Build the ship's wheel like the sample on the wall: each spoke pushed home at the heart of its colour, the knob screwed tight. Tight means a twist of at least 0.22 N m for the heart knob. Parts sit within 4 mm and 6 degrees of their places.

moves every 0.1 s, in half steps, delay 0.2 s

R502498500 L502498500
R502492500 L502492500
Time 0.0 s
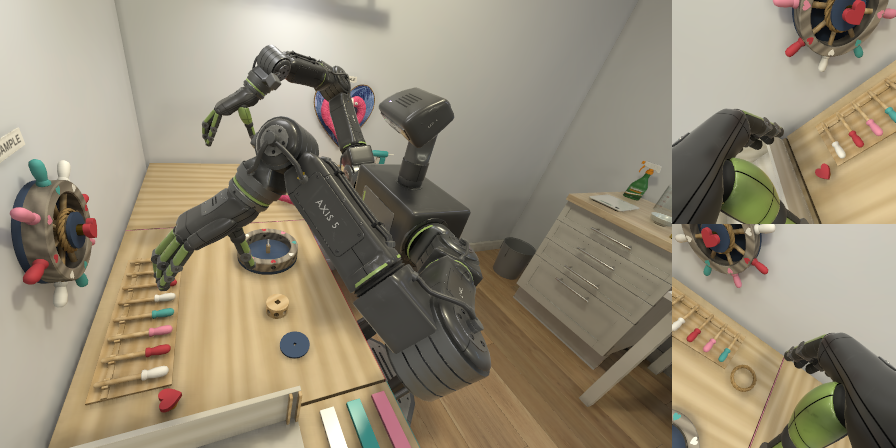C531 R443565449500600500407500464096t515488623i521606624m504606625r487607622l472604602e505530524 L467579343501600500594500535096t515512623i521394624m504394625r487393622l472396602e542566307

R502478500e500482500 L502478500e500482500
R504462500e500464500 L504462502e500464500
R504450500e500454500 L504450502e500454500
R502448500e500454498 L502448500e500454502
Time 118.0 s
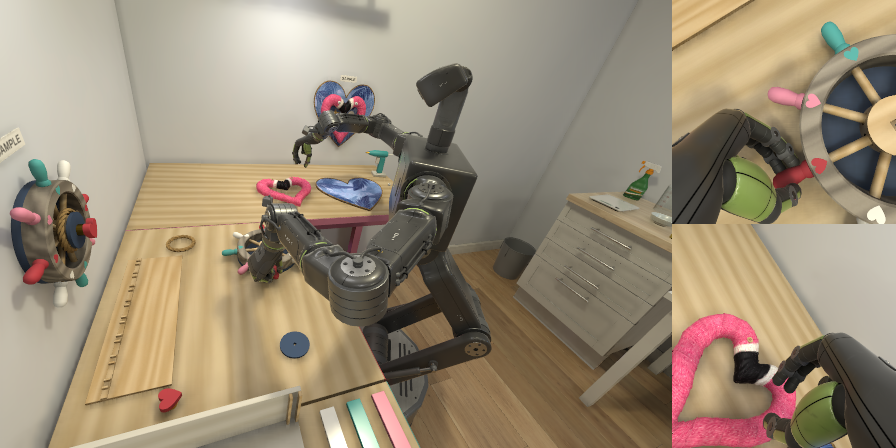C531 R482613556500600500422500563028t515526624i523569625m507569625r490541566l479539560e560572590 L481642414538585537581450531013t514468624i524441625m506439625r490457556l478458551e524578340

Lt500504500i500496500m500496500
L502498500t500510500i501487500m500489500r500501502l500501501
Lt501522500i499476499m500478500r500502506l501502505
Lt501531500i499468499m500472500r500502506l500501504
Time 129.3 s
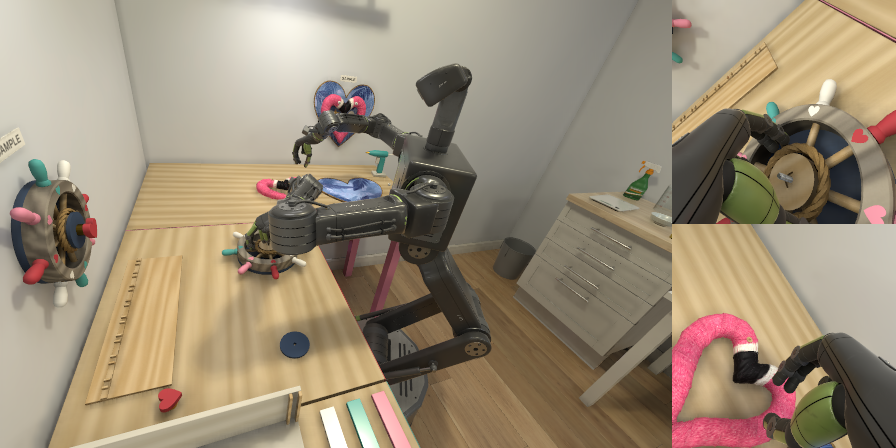C531 R482613556500600500422500563028t515526624i523569625m507569625r490541566l479539560e561572590 L470639442498600498593502536085t515507624i524407626m506407625r490458556l478458550e494578376

Ll500500504
L502490500l500501503
L502476500r500500502l500500502
L505462494500502500500r500500502e501472490
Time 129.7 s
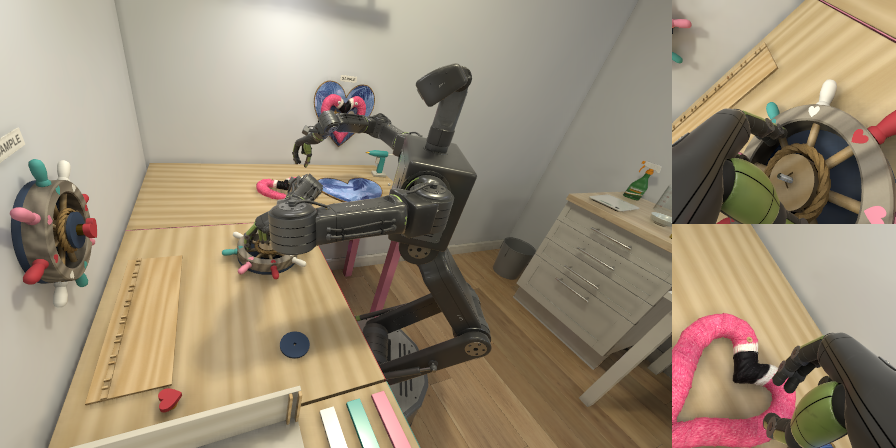C531 R482613556500600500422500563028t515526624i523569625m507569625r490541566l479539560e561572590 L470638442498600498593502536096t515509624i524398626m506398626r490459562l478460556e494578376

Re500498502 L506450484500506500500r500500502l501500502
L506450458500518500500r500500502
L504460420500532500500r500500502l500500502
L501478390502544498500
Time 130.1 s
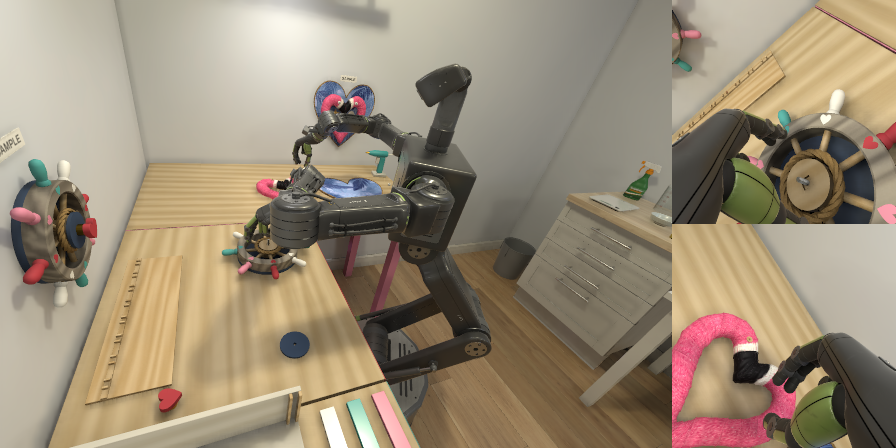C531 R482613556500600500422500563028t515526624i523569625m507569625r490541566l479539560e561572590 L471629440498600498595502532096t515509624i524399626m506398626r490459564l478461558e495573374

L497488377502548498500l500500501
L501494375500548498500
L517498377500546498500
L540498383500544500500
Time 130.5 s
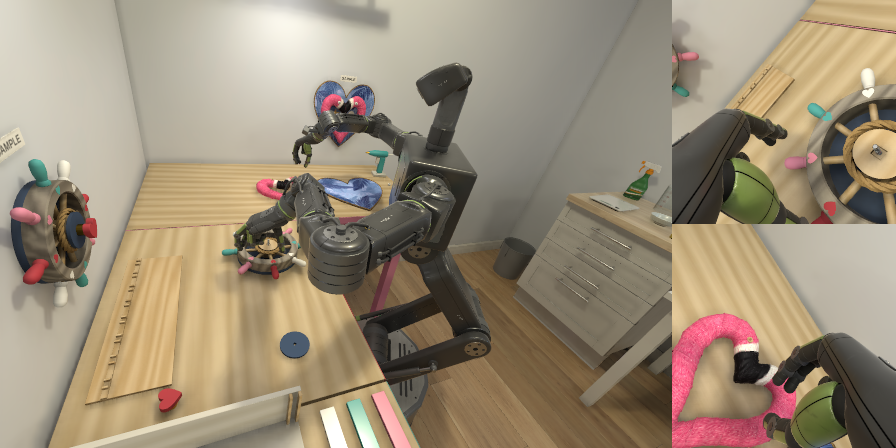C531 R482613556500600500422500563028t515526624i523569625m507569625r490541566l479539560e561572590 L471626416499600500600501500096t515509624i524399626m506398626r490459566l478461559e515570346

L560498390500540500500
L571498397500536500500e666514465
L578500402500534500500e662518485
L580508404498532500500e651518501
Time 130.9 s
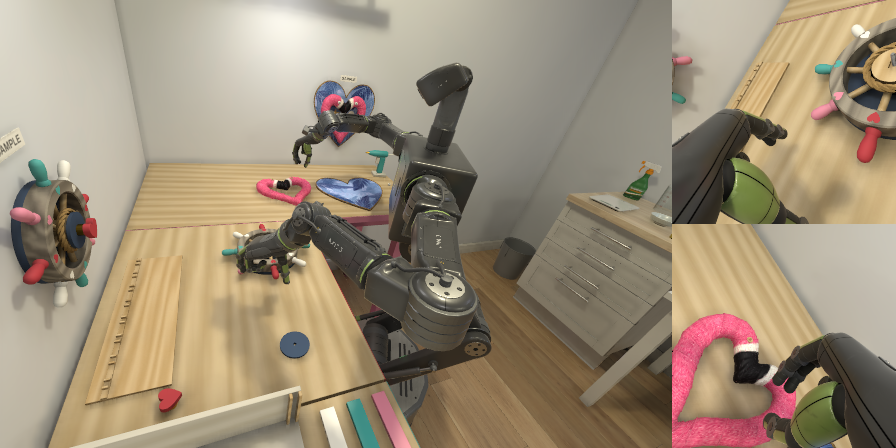C531 R482613556500600500422500563028t515526624i523569625m507569625r490541566l479539560e560572590 L482626389500600500594500466096t515509624i524399626m506398626r490459566l478461559e560573327

L578518406498534500500e629514515
L567530416498532498500
L549538433498528500500
L529532457498520500500
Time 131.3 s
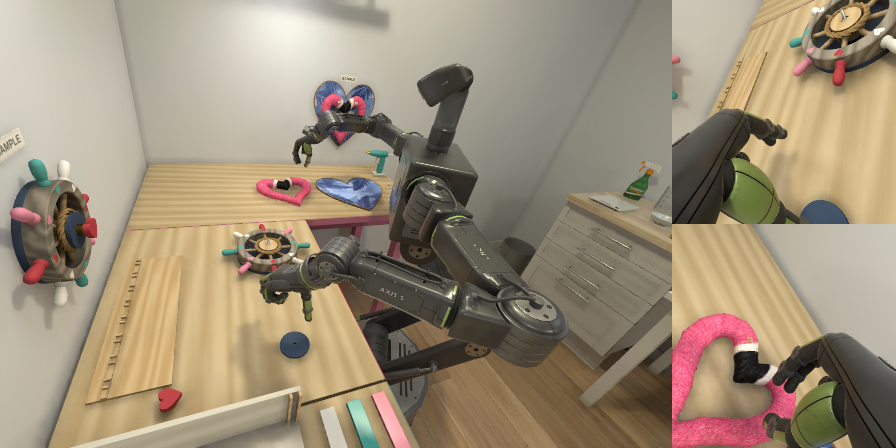C531 R483613556500600500422500563028t515526624i523569625m507569625r490541566l479539560e560572590 L497628371500600500585500447096t515509624i524399626m506398626r490459566l478461559e583576328

L510514483500510500500
hold
hold
hold
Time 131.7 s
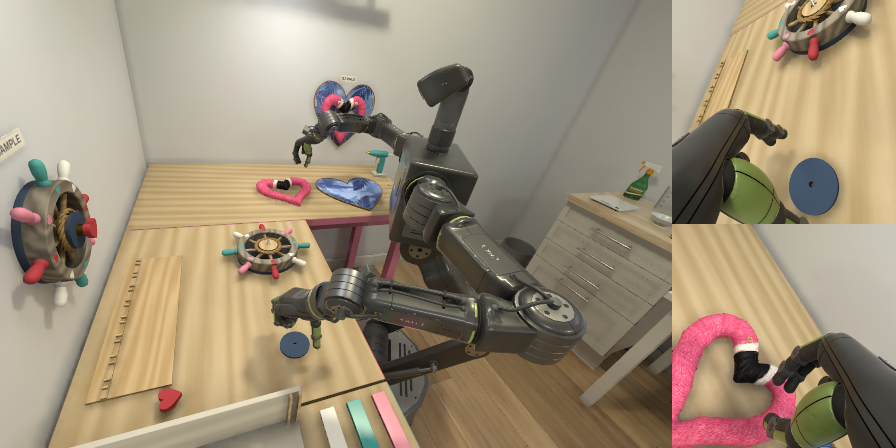C531 R483613556500600500422500563028t515526624i523569625m507569625r490541566l479539560e560572590 L502634364499600501578501437096t515509624i524399626m506398626r490459566l478461559e592577330

hold
hold
hold
L500500502
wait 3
L500504500t500494501i500507500m500504500
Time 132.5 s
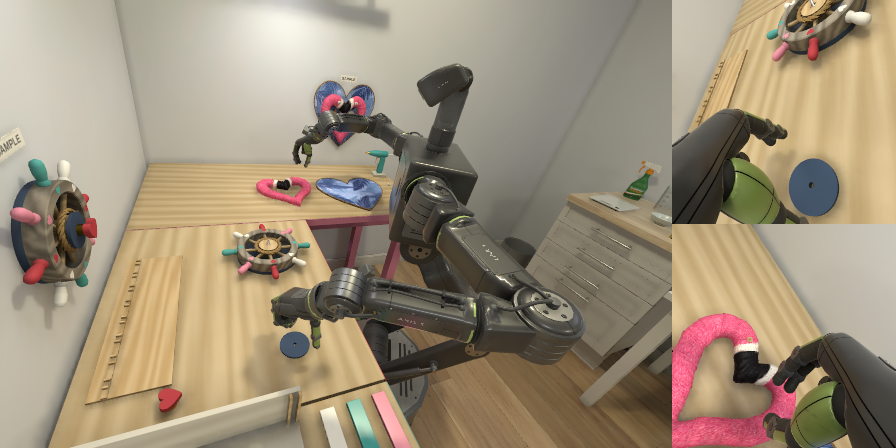C531 R482613556500600500422500563028t515526624i523569625m507569625r490541566l479539560e560572590 L502634364500600500578500437096t515509624i524399626m506398626r490459566l478461559e592577330

L498508500
L498514500t500494500i500501499m500504500
L500518500t500497500i500501499m500505500
L500520500500502502500t500501500i500499500m500501500
L500524502t500495501i499504500m500503500r500500499l501500499
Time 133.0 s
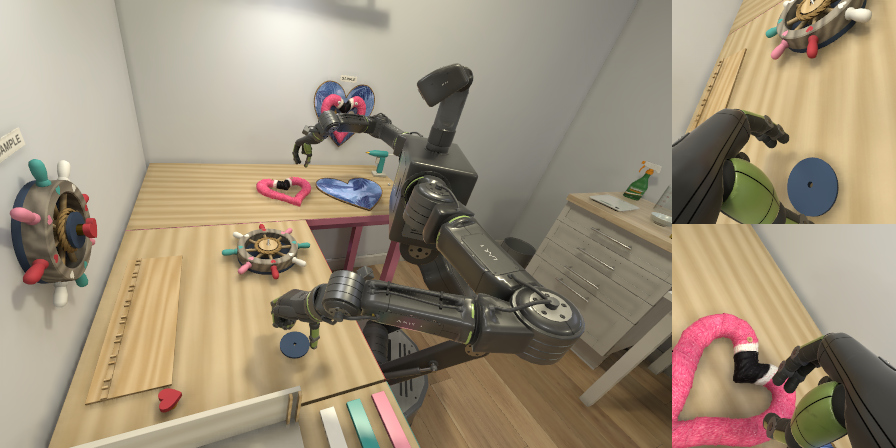C531 R482613556500600500422500563028t515526624i523569625m507569625r490541566l479539560e560572590 L502636364500600500578500437085t515503625i524405626m506401625r490459566l478461559e591577330

L498532502t500498500i500501500m500501500r500501500l501500500
L500540500t500494500i500503500m500503500r500500499l501500499e494506497
L500534500t500491501i500503501m500505500r500500497l500500497
L500520500t499501500i500501500m500501500r500500501l500500501
